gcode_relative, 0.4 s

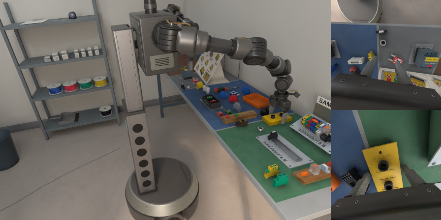R 639 -326 20, 0 0 -100, 0 -100 0, 88. L 380 334 156, 0 0 -100, 20 98 0, 50. Base. Camera -192 -1201 698, 19 86 -48, 96 -26 -8

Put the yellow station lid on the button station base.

T1 G91 G1 X0.1 Y0.1 Z0.8 A0.0 B0.0 C0.0 S45.7
